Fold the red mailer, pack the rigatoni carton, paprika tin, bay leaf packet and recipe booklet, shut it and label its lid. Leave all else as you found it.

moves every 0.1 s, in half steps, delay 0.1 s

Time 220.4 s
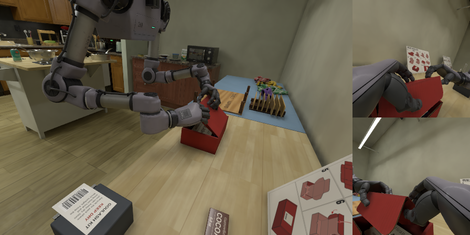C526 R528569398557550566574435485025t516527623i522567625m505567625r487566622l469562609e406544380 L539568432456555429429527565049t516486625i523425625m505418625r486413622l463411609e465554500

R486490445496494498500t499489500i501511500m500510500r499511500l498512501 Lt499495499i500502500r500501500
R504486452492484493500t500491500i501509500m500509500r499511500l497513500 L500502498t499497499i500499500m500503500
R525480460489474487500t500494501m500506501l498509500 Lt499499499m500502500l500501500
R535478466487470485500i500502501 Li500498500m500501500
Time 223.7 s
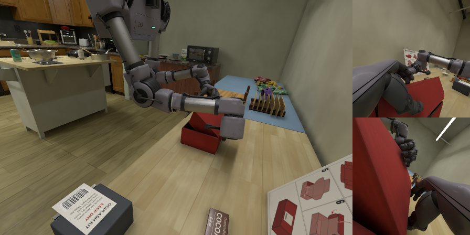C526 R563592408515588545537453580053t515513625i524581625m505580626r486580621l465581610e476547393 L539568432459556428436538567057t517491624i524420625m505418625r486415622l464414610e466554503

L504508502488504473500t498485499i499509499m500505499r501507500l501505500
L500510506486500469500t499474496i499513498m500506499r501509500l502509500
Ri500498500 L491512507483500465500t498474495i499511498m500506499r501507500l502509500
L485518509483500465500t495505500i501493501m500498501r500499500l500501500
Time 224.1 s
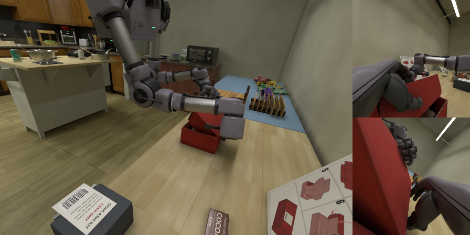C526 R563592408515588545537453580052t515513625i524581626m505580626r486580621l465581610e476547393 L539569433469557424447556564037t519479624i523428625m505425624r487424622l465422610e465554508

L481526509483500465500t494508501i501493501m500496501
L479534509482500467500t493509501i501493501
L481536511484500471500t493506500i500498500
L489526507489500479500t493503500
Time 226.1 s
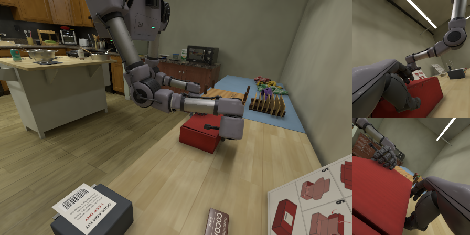C526 R563593408515588545537453580052t515513625i523580626m505580626r486580621l465581610e476547393 L530588440483552417467577555048t515484625i523422626m505422625r486421621l465420609e463553519

Lt500498499
Ri500501500
hold
hold
R507490490 L500484504l500502500
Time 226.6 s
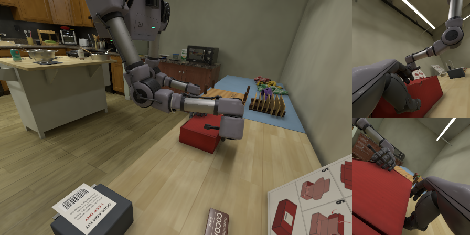C526 R563593408515588545537453580052t515513625i523580626m505580626r486580621l465581610e476547393 L530590440484552416469578554048t515485624i523422626m505422625r486421622l465420609e463553519

R512474479 L501462508l501503500
R503442464 L505442516l500501500
R487416455 L510436523r500499500l500499500
R475404452500502500500 L512436529
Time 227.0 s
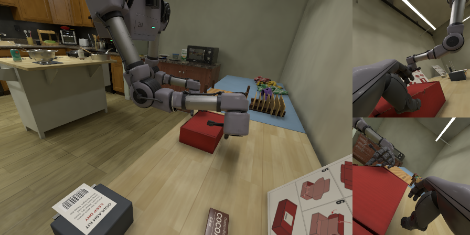C526 R564585403515588545537453580052t515513625i523580626m505580626r486580621l465581610e476546390 L531581443484552416469578555048t515485624i523422626m505422625r487423621l466423609e462553522

R469408454500504500500t500502500i500499500m500499500r500499500l500499500 L518438529500500502500t500502500i500498500m500498500r500497500l499497500
R461424461500512500500t500505500i500497500m500498500 L526444524501500508500t500505500i500495500m500495500r499494500l499495500
R452442468498520500500t500501500i500498500 L537452519503502514500t500508500i501492500m500492500r499491500l498492500
R443466480498528502500t500502500i500498500r500497500l501497500 L547464511505502518500t500510500i501490500m500490500r499490500l498491499
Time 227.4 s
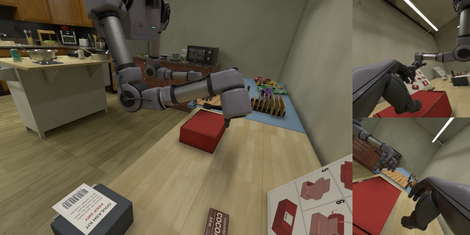C526 R557567394518589543542454578048t515516625i523578626m505579626r486580621l465580609e468548381 L535569448481553417466576556054t515488624i524418626m505418625r486418621l465418609e464551532

R437480487498536502500t500510498i500494499m500496499r500495500l501495500 L555470510507504521500t500511500i501489500m500489500r499489500l498491498
R432488491498540500500t500501500i500498500m500498500r500499500l500499500 L560474508508504523500t500511500i501489500m500489500r499489500l498492497
R430488493498540500500t500502500i500497500m500496500r500498500l500498500 L562476507508504525500t500511500i501490500m500489500r499490500l498492497
R434488491496540500500t500503500i500497500m500499500r500496500l501497500 L560478506508502525500t500511499i501490499m500490500r499490500l498492496
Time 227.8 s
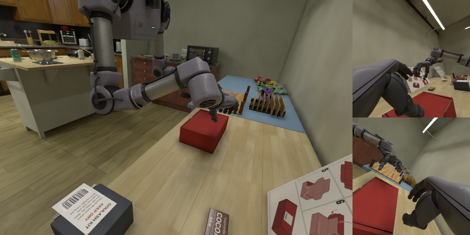C526 R544563391527590535560456566040t515520624i523575626m505576625r487577621l466577610e447551378 L546563451471553421457567561083t515502624i525404626m505404626r485404622l462406607e475551534

R434488491496540500500t501514497i499492498m500497499r501494500l501494500 L562476507508502525500t500509499i501493499m500492500r499492500l499493497
R432490493496540500500t500501500i500497500m500497500r500499500l500499500 L560476506508502525500m500495500
R436490493496538500500t500499500m500499500r500498500l500498500 L558478506508502525500r500498500
R462494495498524500500t500509498i500495499m500497499 L536486503507502515500
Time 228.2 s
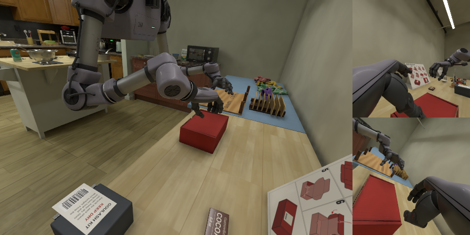C526 R531561388535591523577458548030t515526623i522569625m505572625r487572621l467573610e424550381 L558558452460551424447554565096t515512623i526395624m505394626r484394622l460399604e489550533

R486498499t500498501i500500501m500499500r500499500l500499500 L516494501
Rt500500501i500499500r500499500l500499500 L502500498500500500500
R500500500t500493502i500503501m500499501
hold
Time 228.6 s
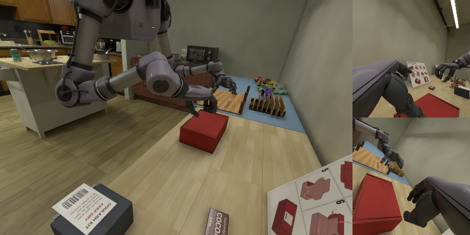C526 R528560388537591520580458542028t515527624i522568625m505571625r487571621l467571610e416549385 L561557452457551426445551566096t515512623i526395625m505394626r484394622l461399604e494549531

B497496499
B492488496
L496500498 B487479493
B481470490
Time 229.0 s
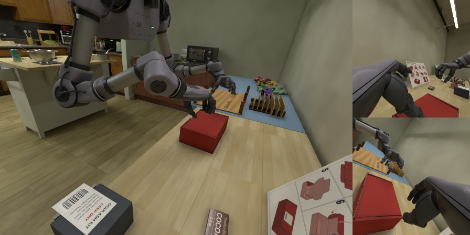C526 R525560386537591520581458542031t515524625i523570626m505570625r487570621l467571610e414549384 L559556450457551426446551567096t515512623i526395625m505394626r484394622l461399604e492549530

B477462489
B472455486
B469450484
B466445483
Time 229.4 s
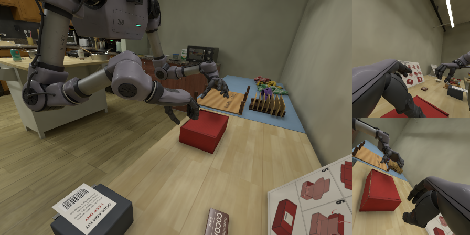C526 R508560370538591518582458539031t515524625i523570626m505570625r487570621l467571610e399549373 L544556433454551427448551569096t515512623i526395625m505394626r484394622l461399604e481549517

B464442482
B462440481
B461440480
B461439480
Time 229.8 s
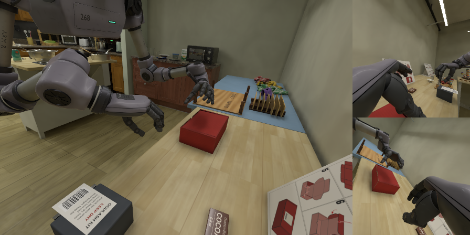C526 R481560348539591516584458535031t515524625i523570626m505570625r487570621l467571610e373549358 L520557410450551430452551571096t515512623i526395625m505394626r484394622l461399604e463549497

B463442481
B465444483
B468449484
B472455486
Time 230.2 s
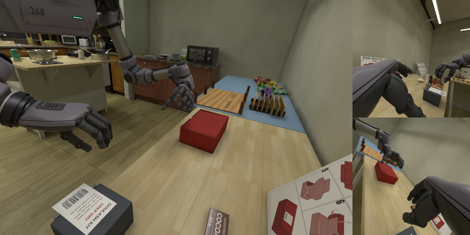C526 R453560329539591514586458530031t515524625i523570626m505570625r487570621l467571610e346549344 L496557388446551433455551574096t515512623i526395625m505394626r484394622l461399604e443549478

B476462488
B481470490
B486478493
B492487496
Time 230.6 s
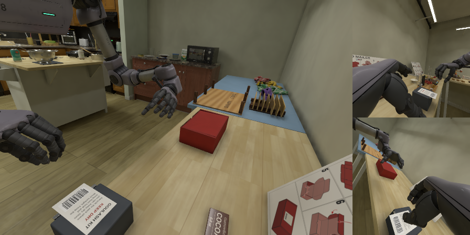C526 R435560317540591513587458527031t515524625i523570626m505570625r487570621l467571610e327549335 L480557375444551434458551575096t515512623i526395625m505394626r484394622l461399604e429549466

hold
hold
hold
hold
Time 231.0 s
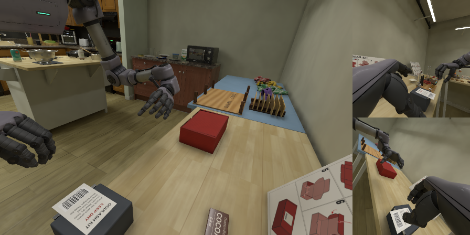C526 R433560316540591513587458527031t515524625i523570626m505570625r487570621l467571610e323549333 L478557374444551435458551575096t515512623i526395625m505394626r484394622l461399604e426549463

hold
R496516502505498484500
R494532502510498471500
R486540499513498465500
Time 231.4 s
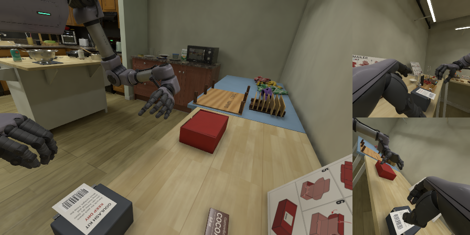C526 R433563316548586516582449526031t515524625i523570626m505570625r487570621l467571610e317546331 L478557373444551435458551575096t515512623i526395625m505394626r484394622l461399604e426549463

R488538499511500463500
R490538499511500463500
R490540499510500467500
R490538497512498469500
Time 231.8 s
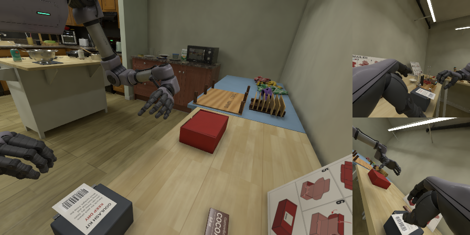C526 R432569317566572522568430522031t515524625i523570626m505570625r487570621l467571610e308541324 L478557373444551435458551575096t515512623i526395625m505394626r484394622l461399604e426549463

R492538499512498469500
R494538498512498467500
R498538498511500465500
R508540497508500471500t500501500i500499500m500499500r500499500l500499500
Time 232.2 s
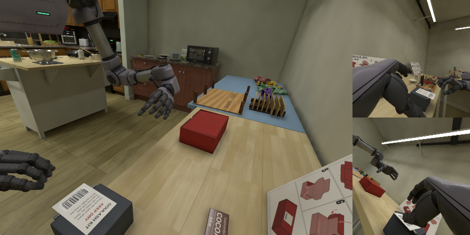C526 R431578316582551527548414516031t515524625i523570626m505570625r487570621l467571610e311541319 L478557373444551435458551575096t515512623i526395625m505394626r484394622l461399604e426549463

R526544498505500480500
R540544497t500502500i500498500r500497500l501497500
R548538496502498498500t500506499i500496499m500499500
R547526493t500502500m500499500r500499500l500499500
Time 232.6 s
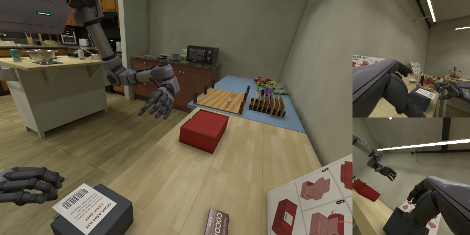C526 R436585316586542528540409513029t515525625i522568626m505569625r487568621l467569610e321546323 L478557373444551435458551575096t515512623i526395625m505394626r484394622l461399604e426549463

R543512491i500499500m500499500r500497500l501498500
R531504494t500504499i500498500m500499500
R516500497t500501500i500500501m500499500r500500501
Rt500501500i500499500r500500501
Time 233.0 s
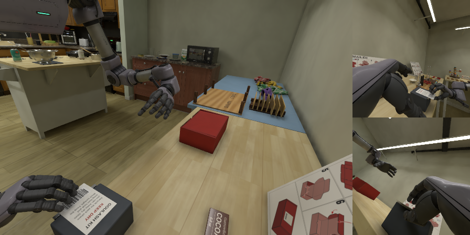C526 R444588315586542529540409513022t515529624i522565625m505568625r488565621l468567610e331549324 L478557373444551435458551575096t515512623i526395625m505394626r484394622l461399604e426549463

Rt500505499i500497499m500498499
Rt499500500i500497500m500499500r500498499l500498500
Rt500503500i500496500m500496500r500494499l501495500
Ri500496500l501494500
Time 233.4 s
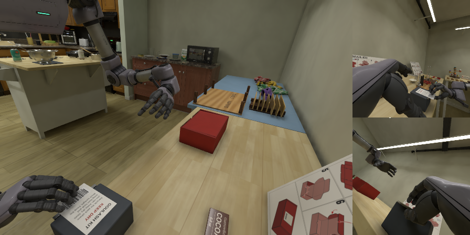C526 R444587315586542529540409513019t515531624i522563625m505566625r488565622l468565610e331550324 L478557373444551435458551575096t515512623i526395625m505394626r484394622l461399604e426549463

Rt500503500i500495500m500495500r500495500l501494500
Rt500503500i500495500m500495500r500496500l501494500
Rt500503500i500495500m500495500r500496500l501494500
Rt500503500i499495500m500495500r500495500l501494500
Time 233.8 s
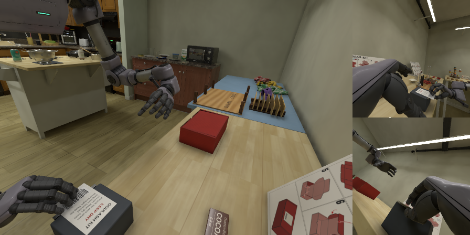C526 R444587315586542529540409513009t515534624i521557625m505560625r488558621l470557610e331550324 L478557373444551435458551575096t515512623i526395625m505394626r484394622l461399604e426549463

Rt500503500i500495500m500495500r500495500
Rt500503500m500495500r500495500
Ri500499499m500495500
Ri500497499m500500499r500496500l500498500
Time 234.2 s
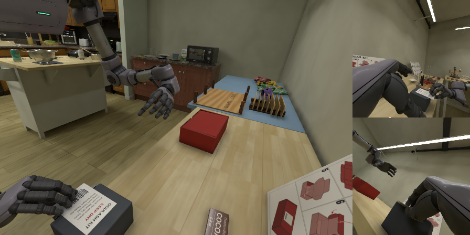C526 R444587314586542529540409513001t515537624i521553626m505553626r489552622l471552610e331550324 L478557373444551435458551575096t515512623i526395625m505394626r484394622l461399604e426549463

R500502500t501507498i500494498m500500499r500496500l501497500
Rt501513495i499491497m500499498r500498499
Rt501513495m500498499r500497499
Rt501513495i499490496m500497499l500499500
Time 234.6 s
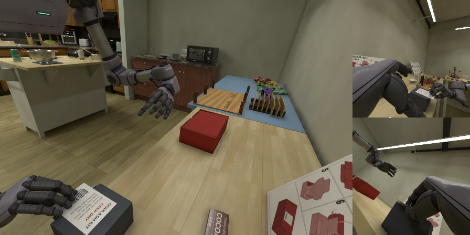C526 R444587314586542529540409513000t515539624i521552626m505553624r489551622l471549610e331550324 L478557373444551435458551575096t515512623i526395625m505394626r484394622l461399604e426549463

Rt501512496r500497499
Rr500496498
hold
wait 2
R500492500
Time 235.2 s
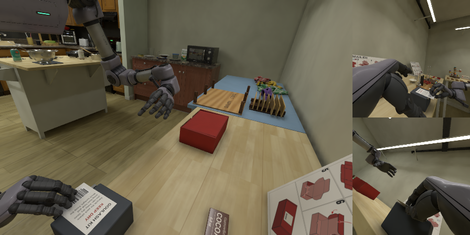C526 R444587314586542529540409513000t515539624i521552626m505552624r489550622l472549610e331550324 L478557373444551435458551575096t515512623i526395625m505394626r484394622l461399604e426549463

R500478500
R500456500
R500438502
R507426513504502500500
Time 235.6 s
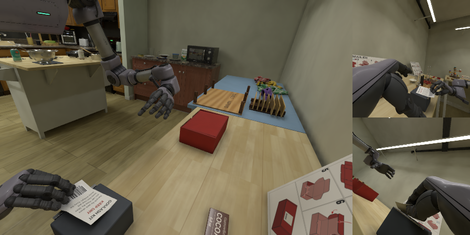C526 R444581314586543529540409513000t515541623i521551625m505553624r489547620l472549610e328549323 L478557373444551435458551575096t515512623i526395625m505394626r484394622l461399604e426549463

R518426527510506499500i499492497m500496498r500501500
R536440551518510499500
R551460572524512500500
R558470584528516500500
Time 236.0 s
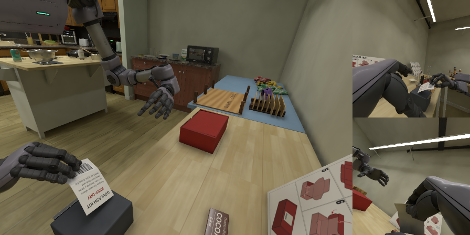C526 R449568321587540528541409504000t515541623i521551625m505553624r489548620l472549610e324549328 L478557373444551435458551575096t515512623i526395625m505394626r484394622l461399604e426549463

R558472584528516498500
R558472582528516498500
R555474576526514498500
R534484551516510499500
